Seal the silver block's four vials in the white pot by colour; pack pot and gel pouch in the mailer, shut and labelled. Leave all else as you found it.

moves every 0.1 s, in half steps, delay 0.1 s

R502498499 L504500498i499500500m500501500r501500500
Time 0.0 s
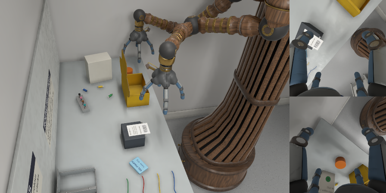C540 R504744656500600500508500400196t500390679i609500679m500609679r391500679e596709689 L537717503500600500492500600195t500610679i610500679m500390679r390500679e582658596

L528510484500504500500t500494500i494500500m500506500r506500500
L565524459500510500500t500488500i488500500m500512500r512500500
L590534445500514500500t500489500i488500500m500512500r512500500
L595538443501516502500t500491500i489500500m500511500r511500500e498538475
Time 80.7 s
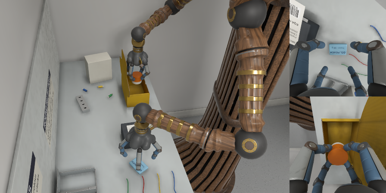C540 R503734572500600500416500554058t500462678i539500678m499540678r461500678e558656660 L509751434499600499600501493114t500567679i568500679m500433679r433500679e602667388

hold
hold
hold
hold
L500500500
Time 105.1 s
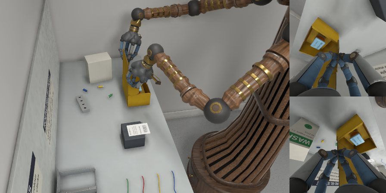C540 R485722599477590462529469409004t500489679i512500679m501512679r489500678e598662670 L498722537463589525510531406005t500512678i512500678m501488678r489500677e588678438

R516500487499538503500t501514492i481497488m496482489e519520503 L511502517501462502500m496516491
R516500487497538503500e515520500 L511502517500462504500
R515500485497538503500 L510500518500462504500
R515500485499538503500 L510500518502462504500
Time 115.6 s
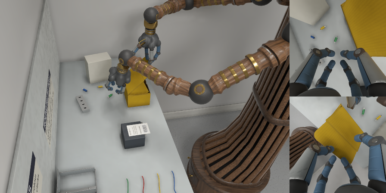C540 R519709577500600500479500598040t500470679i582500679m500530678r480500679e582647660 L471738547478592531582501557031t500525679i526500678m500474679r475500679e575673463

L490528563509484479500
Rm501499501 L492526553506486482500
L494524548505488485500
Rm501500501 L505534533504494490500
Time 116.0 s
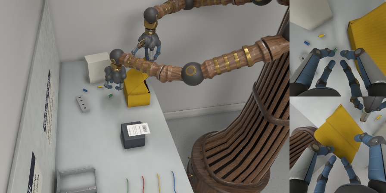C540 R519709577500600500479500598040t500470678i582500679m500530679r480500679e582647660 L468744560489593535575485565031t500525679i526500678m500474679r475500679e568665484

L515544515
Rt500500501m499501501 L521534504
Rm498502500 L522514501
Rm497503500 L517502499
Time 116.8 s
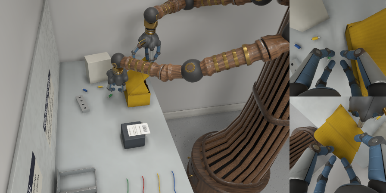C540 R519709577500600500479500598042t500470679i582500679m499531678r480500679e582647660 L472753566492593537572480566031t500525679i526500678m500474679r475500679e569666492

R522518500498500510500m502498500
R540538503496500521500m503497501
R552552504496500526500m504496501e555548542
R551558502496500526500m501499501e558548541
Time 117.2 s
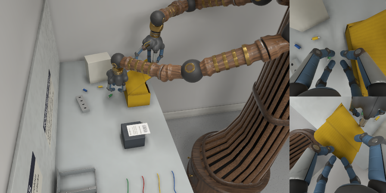C540 R524715578490599498479500598039t500471679i582500679m501529679r480500679e587652665 L472753566492593537572480566031t500525679i526500678m500474679r475500679e569666492

R546562500494500526500t500499499m499501500e565556536
R541566500493500529500t500498499e570560533
R536566498494500531500t500497500e575560529
R532568498494500533500t500499501m497502500e579562523
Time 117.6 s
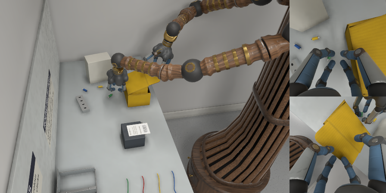C540 R533729578469595493479500598040t500470678i582500679m501529679r480500679e602664674 L472753566492593537572480566031t500525679i526500678m500474679r475500679e569666492

R526570500493500535500t500501501m496502500e584560519
R522570501491500536500m495502500e591562516
R514564503493500535500t500502500e601572503
R509558501493500535500t500501500m497501500e612582488
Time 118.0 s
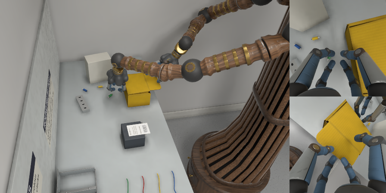C540 R537742578448585489480500598041t500470679i582500679m499530679r480500679e621677678 L472753566492593537572480566031t500525679i526500678m500474679r475500679e569666492

R504546500494500533500m500499500e612578477
R502534499494500531500t500499500m503499501e605568471
R497528499494500531500m505497501e590554471
R495528498494500531500m505497501e586550466
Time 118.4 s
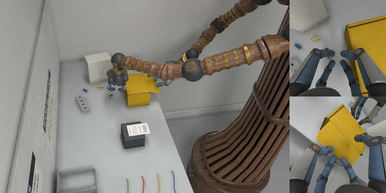C540 R537751578427566484479501598040t500471679i582500679m500530679r480500679e646693675 L472753566492593537572480566031t500525679i526500678m500474679r475500679e569665493

R492530501495500530500e589552454
R492526501495500528500t500498501m499500500e577546452
R491512499498500520500t500497501m497501499e542526467
R491496499499502509500m496502499e511510485
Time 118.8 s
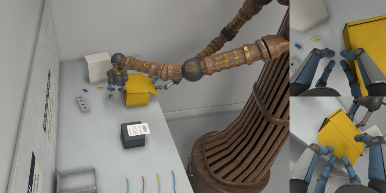C540 R535755577414548481479501598037t500471678i582500679m503528679r480500679e665704666 L472753566492593537572480566031t500525679i526500678m500474679r475500679e568666493

R492478501t500496502m496503499 Lr499500500
R490460502502500499500m499502500r502500499 Lr499501500
R489452500503500497500t500500501r505500498 Lt500503501
R487448499502500495500t500502499r508500497 Lr499503501
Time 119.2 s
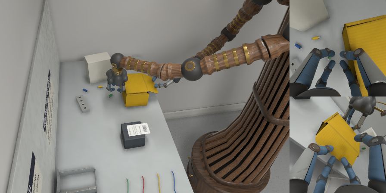C540 R534749577414547481479500598043t500467680i582500679m499530678r477500680e665704666 L471753565492593537572480566029t500523678i526500678m500474679r475498678e568665493

R482448499502502495500t500505498m501499500r511499496 Lt500505502
R480452498501502493500t500506496r512498495e455490506 Lr499504501
R479454496502500495500t500506496e453488507
R474458496502500495500t500504498r510496496 Lt500504502
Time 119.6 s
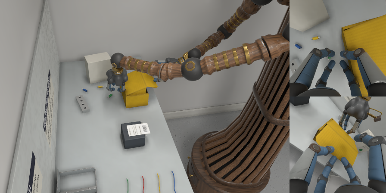C540 R531738577416552482479501598038t500472677i582500679m501530678r481501679e658701669 L471752566492593537572480566030t500524678i526500678m500474679r475498679e568665493

R472464495t500500501m498500501r508495497 L509500501500498500500r498505500
R472468495501500497500t500495504m496501502r506495498 Lt500505502
R472480496501500497500
R474492496
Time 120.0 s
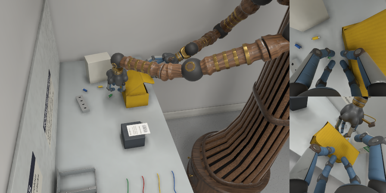C540 R526731576418554482479501598036t500473678i582500679m501528679r482498679e651700668 L471752566492593537572480566032t500526679i526500678m500474679r475499678e568665493

R476498495t500496501m499503500r496504500
R477500497t500496500m499503499r493508501e472500490
R479506496501500497500t500495500m500505499r493510500 Lt500502501
R480512498503500497500m500501499r494509500
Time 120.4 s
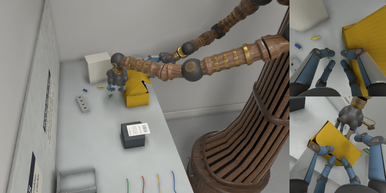C540 R521730574418555482479501598042t500469679i582500679m499531679r479501679e646700667 L472752566492593537572480566033t500527679i526500678m500474679r474502679e568665493

R480514498503502497500t500500499m501499500r497505500
R480512498500502496500t500503500r502498501 Lt500501500r499500500
R481512495t500506500r504494500
R481512497t500508501r505494500 Lt500500501r499499500
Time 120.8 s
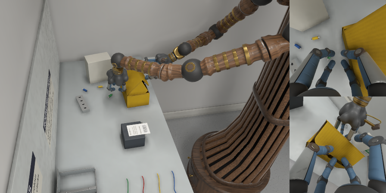C540 R517733574420558483479501598042t500469678i582500679m500531679r475506680e642700665 L472752566492593537572480567033t500527679i526500678m500474679r474503679e568666492

R490508496t500507501r508492498 Lt500500501
Rt500503501r503496499 Lr499498500
Rt500498500r501499500 Lt500500499
Rt500492499
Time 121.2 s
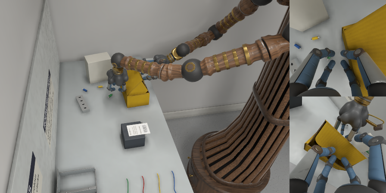C540 R515734573420558482479501598035t500476680i582500679m500530678r482498678e640701663 L472753566492593537572480567032t500526680i526500678m500474679r473501679e568666492

R498500501502500499500t500492497 Lr500499500
R495500498505498487500t500491498r499501500e458478504 Lr500500501
R492498492508496473500t500489500 Lr501500501
R491498489507496465500t500490504e406456498
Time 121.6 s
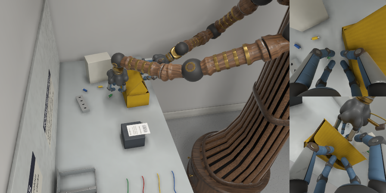C540 R514735574424563483478500598042t500468676i582500679m500530678r481500679e637699664 L472753566492593536572480567032t500526678i526500678m500474679r473499679e569666493

R490498487509496464500t500497505m500499501e402454494 Lt500501501
R489496489509496464500t500508502e404450488
R490498491509496464500t500508502e410450482
R495512493509498466500t500509502e427462476 L504498498r500501499
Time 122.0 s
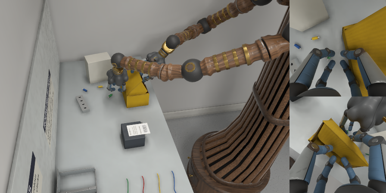C540 R513735572442580485476500597045t500465680i582500679m500530679r480500679e618689664 L472753566492593537572480567032t500526679i526500678m500474679r474499679e569666492

R501528493507498471500t500510500e443474474
R502526495506500478500t500507499m500501499
R499514498505500485500t500501497 Lr499501500
R501510497504500490500t500491498
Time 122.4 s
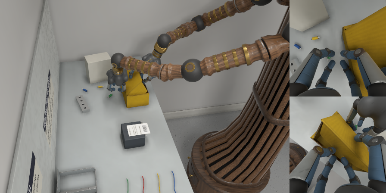C540 R513740571460591489474501597032t500478680i582500679m500529679r480500679e607683659 L472753566492593537572480567032t500526679i526500678m500474679r475500678e569666492

R504508498503500492500t500492498i500499500
R504508498t500492497m501501501
R504510500500500496500t500490499i497499501m503501502 Lr498501501
R504510500501500493500t500493501i495499501m504501502
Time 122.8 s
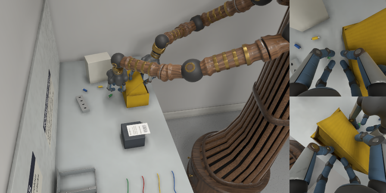C540 R513743571466594491474500597041t500469676i584500678m498530678r480500679e604682657 L472753566492593537572480567032t500526679i526500678m500474679r475500678e569666492

R504504498502500490500t500500503i493500502m506501502
R506498500505500485500t500505502i492500502m507500501
R511494500507500480500
R516488502508500477500e460470482 Lr498502501
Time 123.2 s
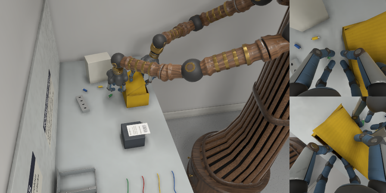C540 R514743571472596492475501597045t500466679i582499679m501531681r480500679e602681656 L472753566492593536572480567032t500526679i526500678m500474679r475500679e569666492

R520488502507498475500
R519490503507498475500 Lr499500500
R516494502506500478500 Lt500500499r501499499
R513502501507500480500t500502501i497501499m497499498
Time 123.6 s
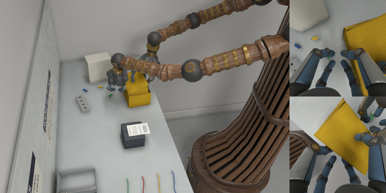C540 R518741572488599497474500597043t500469679i584499680m502531681r480500679e595676653 L472753566492593537572480567032t500526679i526500678m500474679r473501679e569666492

R509508501506500482500t500503500i497502498m495501498 Lt500499500r501499500
R507512501505500485500t500504501i496502499m493503499
R504512500503500488500t500503500i492502500m498500499
R502510499503500488500i485502501m501499499
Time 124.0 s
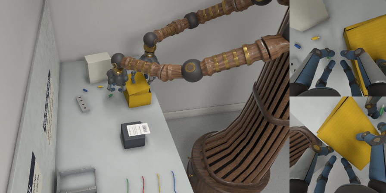C540 R520742573500600500474500597041t500472680i588501677m497532679r480500679e592675649 L472753566492593537572480567032t500526679i526500678m500474679r474500679e569666492

R500508500503500488500t500500498i485501501m503498499
hold
hold
hold
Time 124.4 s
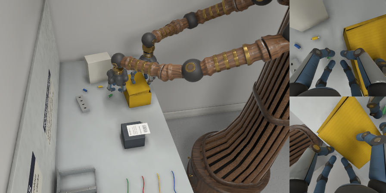C540 R520742573503600501473500596039t500472679i588501677m499531678r480500679e590674647 L472753566492593537572480567031t500525679i526500678m500474679r474500679e569666492

Rt500498501i497499502
R502502499502502495500i501498502
R504500498t500500501i497499501r501500500 L505494496t500499500i499500501m500501501r501500500
R509482501t500506500i491499500m500494500r503500500e488486498 L493482479m500501501
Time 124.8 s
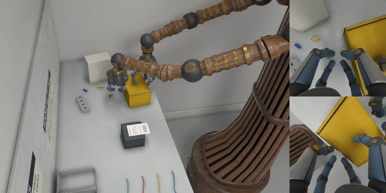C540 R520743573506600501474500597041t500470679i579500679m500531678r480500679e589674647 L472753566492593537572480567031t500525679i526500678m500474679r474500679e569666492

R515458505t500512500i489500499m500489500 L478466457i499500500m500501500
R516434508t500512500i489500500m500489500r503500500 L480446437
R514424512t500505500i488500500m500490500 L495432426
R492438527500514500500t500503500i488500500m500495500e490474513 L512440425497508508500e505510415
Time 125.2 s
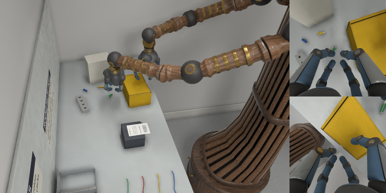C540 R522735574506600502474500597022t500481679i569500679m500522679r483500679e589671649 L468746558492593536572480567029t500524679i525500679m500475679r475500679e567664487

R461462547501532502500i488500500m500496500e489476511 L523454432494518518500e518520410
R441480562502542504500i488500500e491482504 L535472440488532527500
R433492567502544504500i488500500e489484500 L545486446482548536500
R428496572502544504500i488500500e488484497 L553496451478556542500
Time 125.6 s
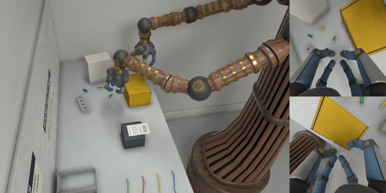C540 R513726585505600501498499600014t500483679i553500679m500516679r484500679e588667653 L473735541482593532585498553029t500524679i525500679m500475679r475500679e572670465

R424494573502546506500i488500500e484482494 L561500450471560545500
R422494576500548506500i488500500e482478493 L565502449465562545500
R420494577500550506500i488500500e477474488 L565502449462562544500
R435494562500540506500i487500500 L563502448459562541500
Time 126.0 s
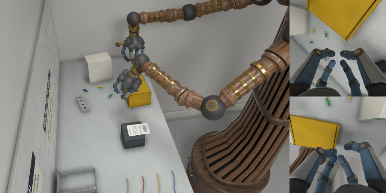C540 R495725602503600499534499594013t500483679i539500679m500516679r484500679e586663653 L485735530463590523593537507029t500524679i525500679m500475679r475500679e586679444

R469496530502520506500i487500500 L564504447454560539500e543492421
Ri487500500 L564504447448556537500e533476423
R502498499i487500500 L564502447446554536500e526466428
Rt500503498i497500497m500497498r504500498 L563502448442552533500e518456434
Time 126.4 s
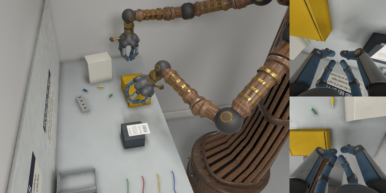C540 R489725608501600500547500588013t500483679i525500680m500516679r484500679e583660652 L498735518444582512569554452029t500524679i525500679m500475679r475500679e597679426

Rt500500499i495500499m501500500r499500500 L561504448439550530500e506446441
Ri496500500r499500500 L561504448436548527500e495440452
R503500501t500499501r498500501 L561504448433544526500e486436462
L561504448431542522500e475434476
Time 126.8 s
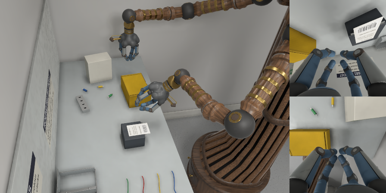C540 R489725608500600500547500588012t500484678i519500679m500515679r484500678e584660652 L511736506428569501531533411029t500524679i525500679m500475679r475500679e601668412

Rm500501500 L561504448429538521500e465436489
L561502448424534521500
L559502449423530517500
L546502459436522514500
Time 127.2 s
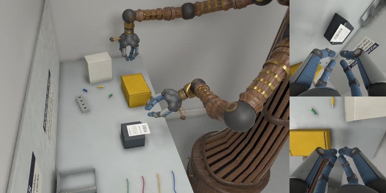C540 R489725608500600500547500589013t500484679i516500679m500516679r483500679e584660652 L522736495417556491503489401029t500524679i525500679m500475679r475500679e595654408

L522500480466510508500
hold
hold
hold
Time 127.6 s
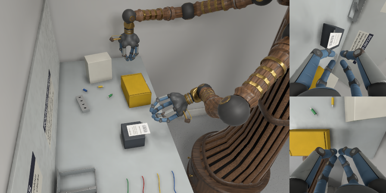C540 R489725608500600500547500589013t500484679i516500679m500516679r483500679e584660652 L528736490413547485495461408029t500524679i525500679m500475679r475500679e590650410

hold
hold
L501500502
R503500503
L503500501
